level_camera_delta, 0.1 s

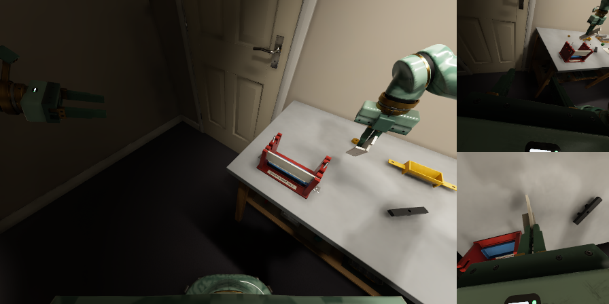R 416 343 320, 5 99 -9, 78 -10 -62, 4. L -350 236 362, 77 44 47, 52 1 -86, 70. Base. Head 0 50. Camera 487, 0 77 64, 100 0 0

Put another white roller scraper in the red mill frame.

R480489503505477513496 L500500500 B500500500 E500500
